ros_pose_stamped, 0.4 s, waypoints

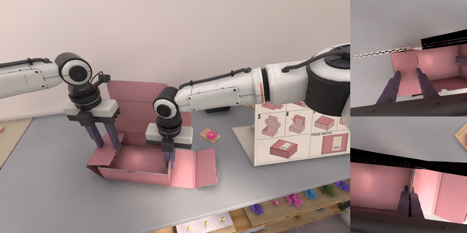R 470 -2 15, 0 0 -100, -18 -98 0, 3. L 504 198 88, 0 -3 -100, -16 -99 3, 46. Base. Camera 153 -4 499, 76 -3 -65, -4 -100 0
right_pose: {position: {x: 0.4699, y: -0.0024, z: 0.0150}, orientation: {x: 0.996, y: -0.091, z: 0.002, w: 0.000}}
right_gripper: {position: 0.0026}
left_pose: {position: {x: 0.5043, y: 0.1983, z: 0.0878}, orientation: {x: 0.996, y: -0.083, z: 0.001, w: 0.017}}
left_gripper: {position: 0.0462}
base: {forward: 0.0000, left: 0.0000, turn_left: 0.000}

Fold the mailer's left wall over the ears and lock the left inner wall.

right_pose: {position: {x: 0.4680, y: -0.0022, z: 0.0020}, orientation: {x: 0.996, y: -0.091, z: -0.001, w: -0.001}}
right_gripper: {position: 0.0004}
left_pose: {position: {x: 0.5038, y: 0.2173, z: 0.1117}, orientation: {x: 0.997, y: -0.078, z: 0.000, w: -0.004}}
base: {forward: 0.0001, left: 0.0000, turn_left: 0.000}
